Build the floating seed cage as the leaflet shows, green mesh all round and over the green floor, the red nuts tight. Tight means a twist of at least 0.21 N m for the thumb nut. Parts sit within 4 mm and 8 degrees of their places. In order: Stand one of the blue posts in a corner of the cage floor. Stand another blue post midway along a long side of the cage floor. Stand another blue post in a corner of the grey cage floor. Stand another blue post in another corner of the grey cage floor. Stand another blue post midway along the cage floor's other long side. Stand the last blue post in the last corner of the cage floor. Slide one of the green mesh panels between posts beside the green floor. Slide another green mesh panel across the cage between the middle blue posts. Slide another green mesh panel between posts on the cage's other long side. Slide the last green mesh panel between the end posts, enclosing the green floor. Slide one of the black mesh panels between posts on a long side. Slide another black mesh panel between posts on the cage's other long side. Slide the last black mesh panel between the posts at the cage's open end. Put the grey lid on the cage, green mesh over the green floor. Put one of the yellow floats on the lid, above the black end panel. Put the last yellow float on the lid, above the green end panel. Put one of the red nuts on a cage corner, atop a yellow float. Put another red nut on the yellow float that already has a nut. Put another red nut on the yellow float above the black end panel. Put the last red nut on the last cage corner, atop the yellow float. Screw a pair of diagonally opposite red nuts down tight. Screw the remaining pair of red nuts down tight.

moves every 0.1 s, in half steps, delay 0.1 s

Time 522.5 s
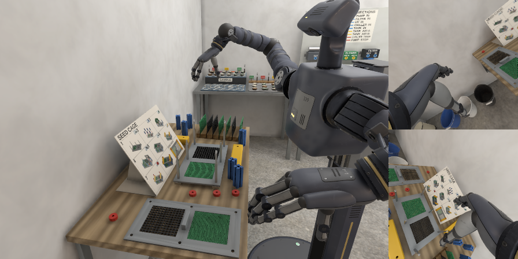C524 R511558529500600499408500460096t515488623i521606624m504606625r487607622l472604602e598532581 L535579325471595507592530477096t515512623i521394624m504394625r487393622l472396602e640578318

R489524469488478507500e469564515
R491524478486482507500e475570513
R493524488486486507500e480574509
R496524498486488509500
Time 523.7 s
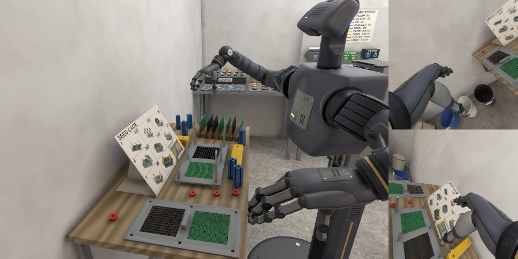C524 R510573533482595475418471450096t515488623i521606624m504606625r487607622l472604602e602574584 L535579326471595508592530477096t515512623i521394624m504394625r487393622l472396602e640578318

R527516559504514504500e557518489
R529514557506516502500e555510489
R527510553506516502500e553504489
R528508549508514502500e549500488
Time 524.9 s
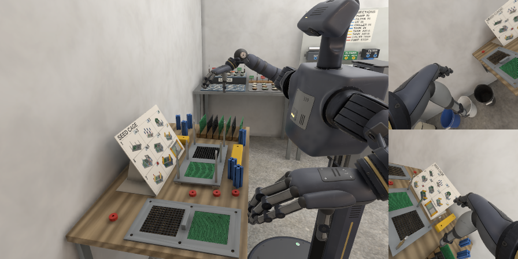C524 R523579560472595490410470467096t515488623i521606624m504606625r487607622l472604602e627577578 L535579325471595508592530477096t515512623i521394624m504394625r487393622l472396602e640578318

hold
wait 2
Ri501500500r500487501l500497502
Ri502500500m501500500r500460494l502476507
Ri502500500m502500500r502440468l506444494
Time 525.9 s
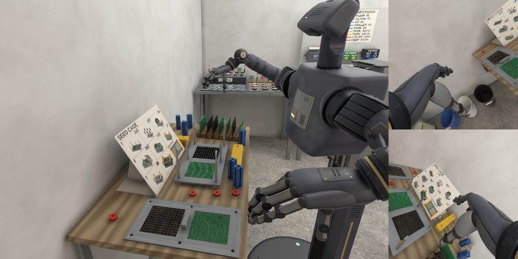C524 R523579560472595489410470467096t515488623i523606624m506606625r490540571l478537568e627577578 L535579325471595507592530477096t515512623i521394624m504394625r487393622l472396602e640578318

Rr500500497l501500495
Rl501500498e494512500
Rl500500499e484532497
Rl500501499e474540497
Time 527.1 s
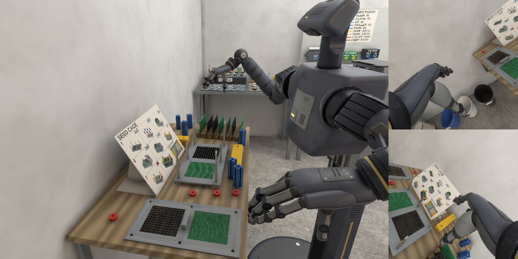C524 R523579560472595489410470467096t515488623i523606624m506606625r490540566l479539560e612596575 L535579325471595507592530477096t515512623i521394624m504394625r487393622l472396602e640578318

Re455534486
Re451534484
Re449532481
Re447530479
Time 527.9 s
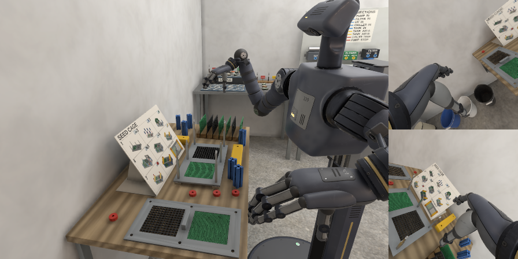C524 R523579560472595489410470467096t515488623i523606624m506606625r490540566l479539560e590610567 L535579325471595507592530477096t515512623i521394624m504394625r487393622l472396602e640578318

hold
hold
R494510510502502500500t500502501i500496501m500498500e518500505
R481524519502504498500t500510501i500486501m500489500e536498510
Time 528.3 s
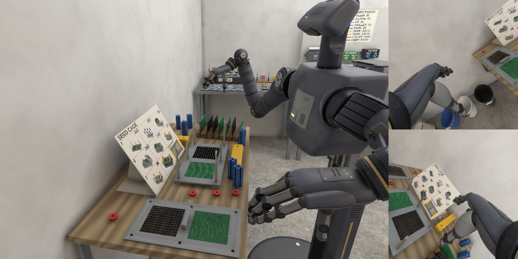C524 R523579560472595490410470467096t515488623i523605624m506606625r490540566l479539560e585612564 L535579325471595507592530477096t515512623i521394624m504394625r487393622l472396602e640578318

R464542532500510496500t500511501i500486501m500488500e549494512
R448556544502518494500t500513501i501489500m500488500e538496508
R439566551502526490500t500512500i501489500m500488500
R435568553503532488500t500512500i500489500m500488500
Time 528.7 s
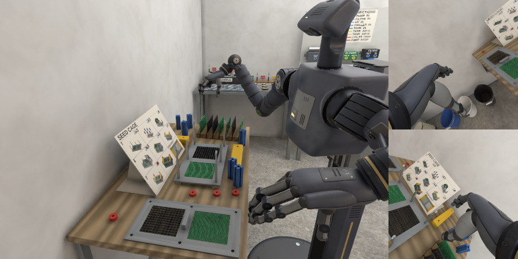C524 R514589568476597494406475476074t515502625i524589626m506592625r490540566l479539560e593611567 L535579325471595508592530477096t515512623i521394624m504394625r487393622l472396602e640578318

R435570553503534486500t500511500i500496500m500488500
R435570553503532486500t500504500i500496500m500495500
R435570555503532488500t500503500m500496500
R433570555503534488500t500499500i500499500m500499500
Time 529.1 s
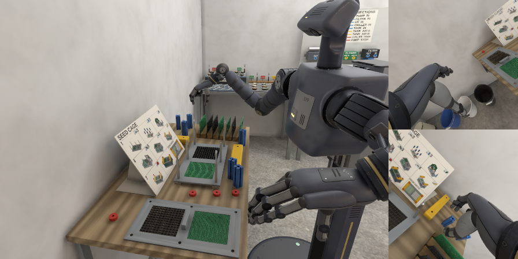C524 R501604580486599499401486499052t515513625i524580626m506580625r490540566l479539560e592610568 L535579325471595508592530477096t515512623i521394624m504394625r487393622l472396602e640578318

R433572555501534488500t500510499i499495499m500494499r500500499l500500499
R433570555499532488500t500502500i500499500m500499500r499500500l500499500
R435570553498530490500t500508499i500495499m500496499r500500499l500500499
R442570549498528490500t500497500i500502500m500502500r500500501l500500501
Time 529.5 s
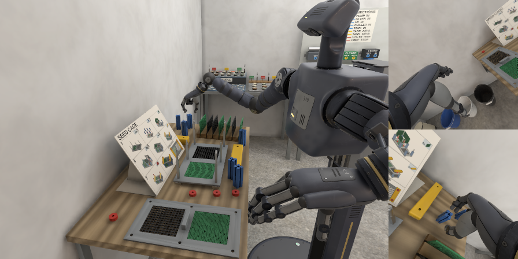C524 R487620592496600501403496523044t515518624i524577625m506576625r490540566l479539559e583607569 L535579325471595507592530477096t515512623i521394624m504394625r487393622l472396602e640578318

R454560538498518494500i500502500
R469546525500510498500
R485524511
hold
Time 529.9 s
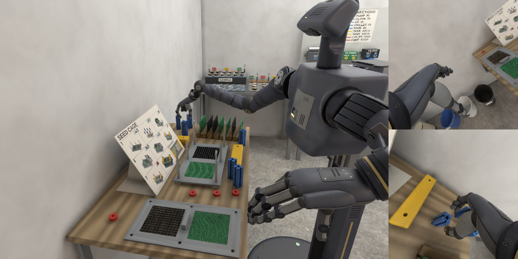C524 R478633600501600500406501534047t515516624i524578625m506578625r490540566l478539560e573605566 L535579325471595507592530477096t515512623i521394624m504394625r487393622l472396602e640578318

R500498500
hold
hold
R498518498t500505500i500496500m500496500
R498536498500498502500i500495500
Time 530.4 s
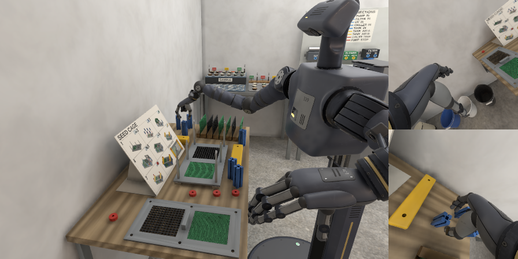C524 R478633600500600500406500534048t515515624i524578625m506578625r490540566l478539560e573605566 L535579325471595508592530477096t515512623i521394624m504394625r487393622l472396602e640578318

R498542498t500505500i500495500m500496500
R498536498t500504500i500495500m500496500
R500522498t500504500i500496500m500496500
R500508500i500495500m500496500
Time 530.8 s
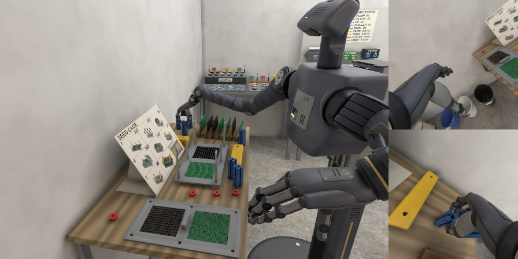C524 R478640599500600500406500534037t515521624i524572625m506573625r490540566l478539560e574608564 L535579325471595507592530477096t515512623i521394624m504394625r487393622l472396602e640578318

Rt500504500i500495500m500496500
Rt500504500i500495500m500496500
Rt500504500i500495500m500496500
Rt500499500i500501500m500496500
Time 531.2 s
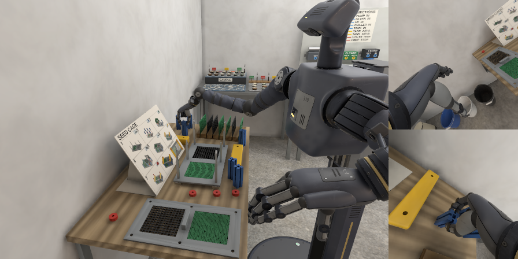C524 R478641599500600500406500534028t515525624i524567625m506568625r490540566l478539560e574609564 L535579325471595508592530477096t515512623i521394624m504394625r487393622l472396602e640578318

Rt500508498i499497499m500498499r500500499l501500499
Rt501517496i499493498m500495498r500500497l501500497
Rt502523493i499489497m500492496
Rt502521494r500500497l501500497
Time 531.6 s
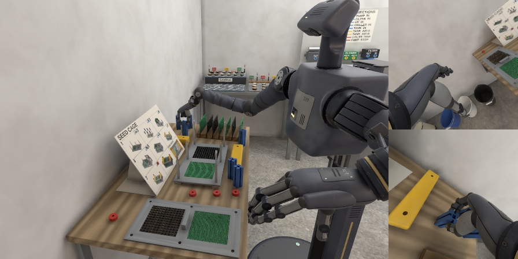C524 R478641599500600500406500534025t515526624i523566625m506567625r490540565l479539559e574609564 L535579325471595507592530477096t515512623i521394624m504394625r487393622l472396602e640578318

Ri499488497m500490496r500500497l501500497
Ri498488497r500500497
Rr500500497l500500498
R500498500t502521494r500500497l500500498
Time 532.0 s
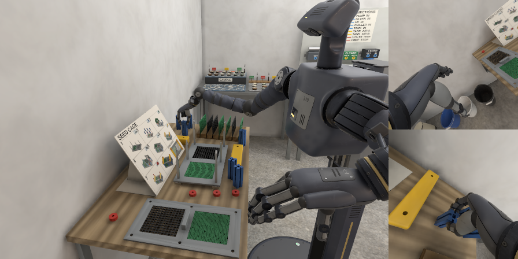C524 R478641599500600500406499534024t515527624i524566625m507566625r490540561l479539555e574609564 L535579325471595507592530477096t515512623i521394624m504394625r487393622l472396602e640578318

R500484500
R500466500r500501498l500501498
R500442500
R500420500
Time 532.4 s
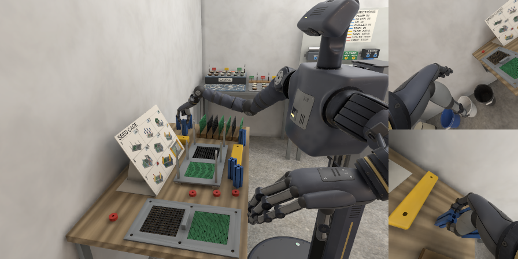C524 R478638599500600500406500534024t515527624i524566626m507566625r491540558l479540553e573607565 L535579326471595507592530477096t515512623i521394624m504394625r487393622l472396602e640578318

R500404500r499501499l500501499
R500400498
R502404494500498500500
R507412486r500501499l500501499
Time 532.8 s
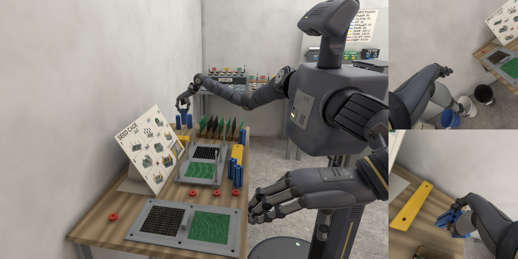C524 R478619599500600500406499534024t515527624i524566626m507566625r490541557l478541552e571600568 L535579325471595507592530477096t515512623i521394624m504394625r487393622l472396602e640578318

R516426463500496500500
R523440437498494500500
R530456421498492500500
R534468412500492500500
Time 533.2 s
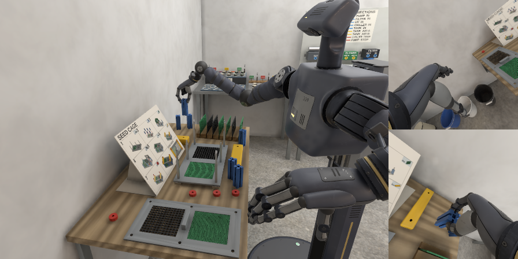C524 R481602591499600500405499531024t515527624i523566626m507566625r490542556l478542551e570596571 L535579326471595507592530477096t515512623i521394624m504394625r487393622l472396602e640578318

R535476406500492500500
R535478408498492498500
R534482410498492498500
R530486415498492500500e510500504
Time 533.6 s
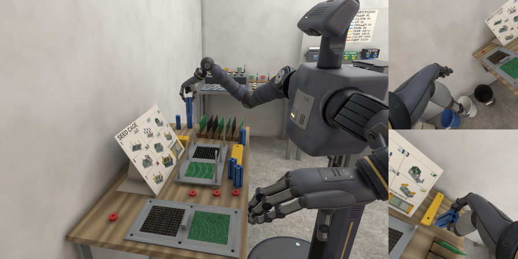C524 R488596572499600501403499525024t515527624i523566626m507566625r490542556l478542551e573599570 L535579325471595507592530477096t515512623i521394624m504394625r487393622l472396602e640578318

R523498435e514496507
R516508459
R507510480
hold
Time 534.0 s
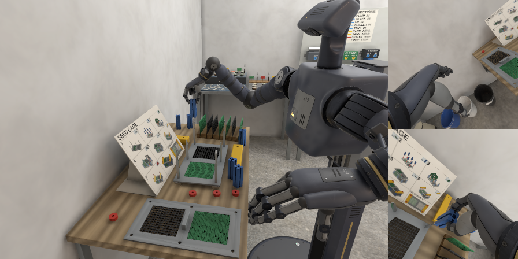C524 R494595557499600500402499522024t515527624i523566626m507566625r490542556l478542551e575600570 L535579325471595508592530477096t515512623i521394624m504394625r487393622l472396602e640578318

hold
hold
Rt503521494m499490497r500501499
hold
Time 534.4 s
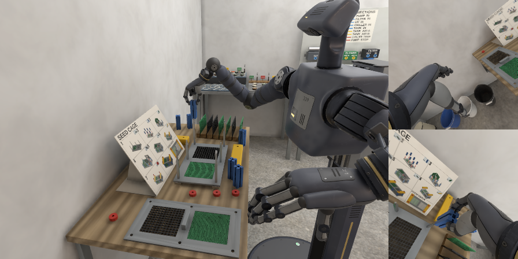C524 R494595557499600500402499522024t515527624i523566626m507566625r490542556l478542551e575600570 L535579325471595507592530477096t515512623i521394624m504394625r487393622l472396602e640578318

hold
R500502500
R502504500498504502500
R502506500496504502500
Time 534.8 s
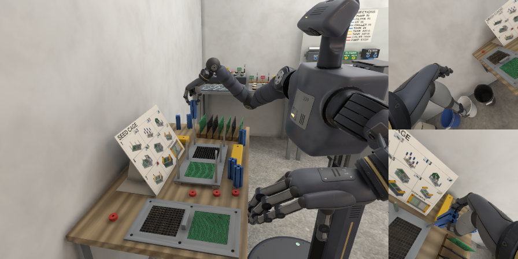C524 R494596557499600500402499522024t516527624i523566626m506566625r490543555l478542551e575600570 L535579325471595507592530477096t515512623i521394624m504394625r487393622l472396602e640578318

R502508500
R500510500
R500510500
R500508500
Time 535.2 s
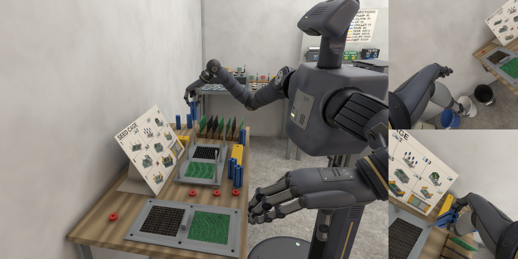C524 R494597557498600498403498524024t516527624i523566626m506566625r490543555l478542551e576602569 L535579325471595508592530477096t515512623i521394624m504394625r487393622l472396602e640578318

R500512500
R500500502
hold
hold
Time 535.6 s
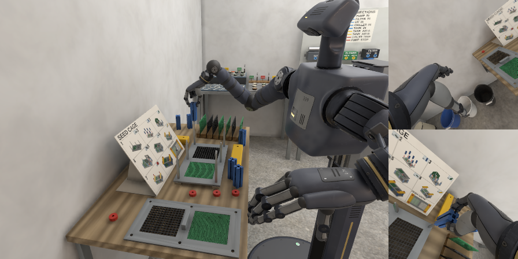C524 R494598557498600498403499524024t516527624i523566626m506566625r490543555l478542551e576603569 L535579326471595507592530477096t515512623i521394624m504394625r487393622l472396602e640578318

hold
hold
hold
R500496500
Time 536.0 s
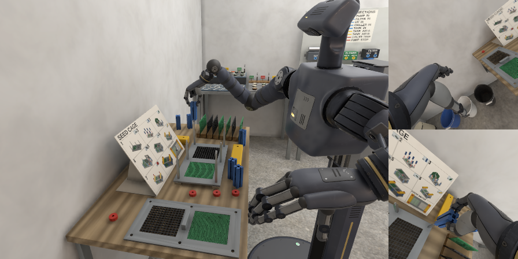C524 R494598557498600498403499524024t516527624i523566626m506566625r490543555l478542551e576602569 L535579325471595508592530477096t515512623i521394624m504394625r487393622l472396602e640578318

R500490500
hold
hold
hold
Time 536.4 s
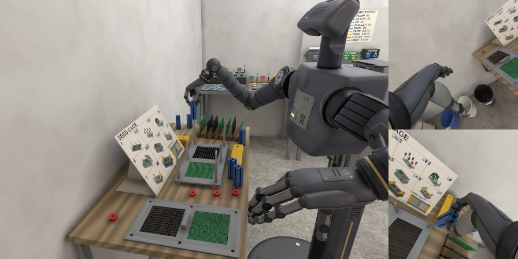C524 R494596557498600498403499524024t516527624i523566626m506566625r490543555l478542551e576601570 L535579325471595507592530477096t515512623i521394624m504394625r487393622l472396602e640578318

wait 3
R498498500502496502500
R498502500
R500506500502498500500
R500508500
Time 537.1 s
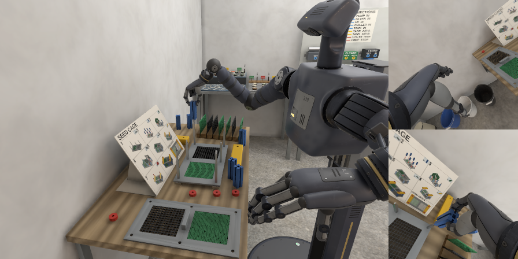C524 R494597557497600499402498522024t516527624i523566626m506566625r490543555l478542551e576602570 L535579325471595507592530477096t515512623i521394624m504394625r487393622l472396602e640578318

R500508498t501521494
R500508498
R500508500
R500506500
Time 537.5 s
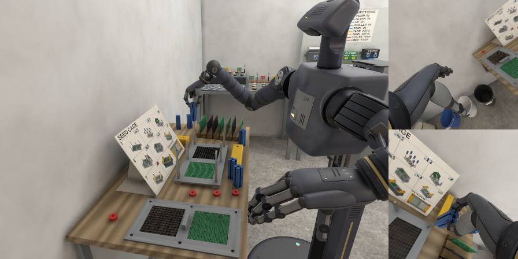C524 R494599557498600499402498521024t515526624i523566626m506566625r490543555l478542551e577603569 L535579325471595508592530477096t515512623i521394624m504394625r487393622l472396602e640578318

hold
hold
hold
R500516500
R500534500
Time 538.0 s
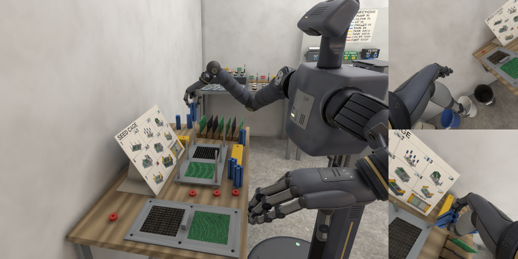C524 R493599557497600499402498522024t515526624i523565626m506566625r490543555l478542551e577603569 L535579325471595508592530477096t515512623i521394624m504394625r487393622l472396602e640578318

R502550500
R502558500
R500562500
R500562500500502500500
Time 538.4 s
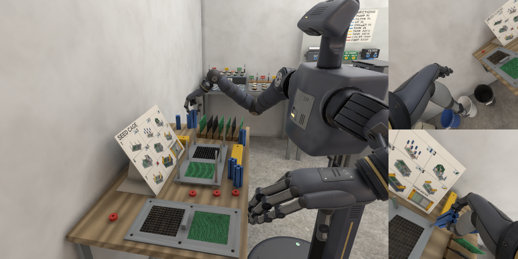C524 R494611557498600499402498521024t515526624i523565626m506566625r490543555l478542551e582608567 L535579325471595508592530477096t515512623i521394624m504394625r487393622l472396602e640578318

R500562500
R500562500
R500562500
R500562500
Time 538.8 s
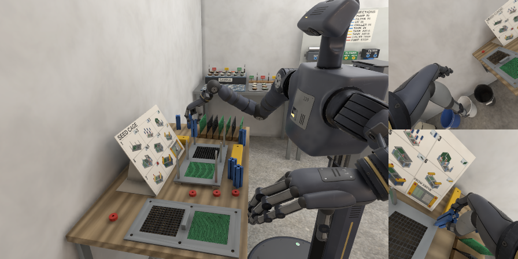C524 R494625557498600499403498522024t515526624i523565626m506566625r490543555l478542551e587614563 L535579325471595508592530477096t515512623i521394624m504394625r487393622l472396602e640578318

R500552500
R500540498
R500526498
R500514498
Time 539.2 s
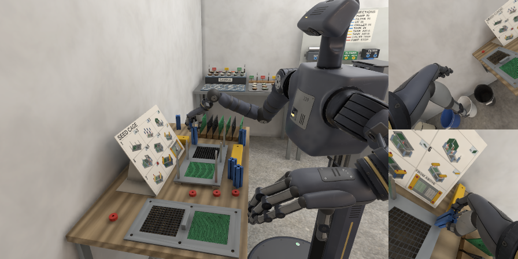C524 R494635557498600499403498522024t515527624i523565626m506566625r490543555l478542551e592618560 L535579325471595507592530477096t515512623i521394624m504394625r487393622l472396602e640578318

hold
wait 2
Rt501511497i500494498m500495498
R500498500t501500500i500500501m500499500
Rt500499500i500502500m500501500
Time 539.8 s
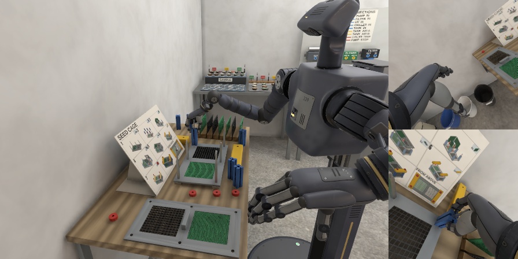C524 R494636557498600499403498522024t515526624i523566626m506566625r490543555l478542551e592619559 L535579326471595507592530477096t515512623i521394624m504394625r487393622l472396602e640578318

R500494500t500498500i500503500m500503500
R500482500t500497500i500504500m500504500
R500466500t500493500i500508500m500507500r500499502l500499501
R500444500t500491500i500509500m500509500r500498506l501497503
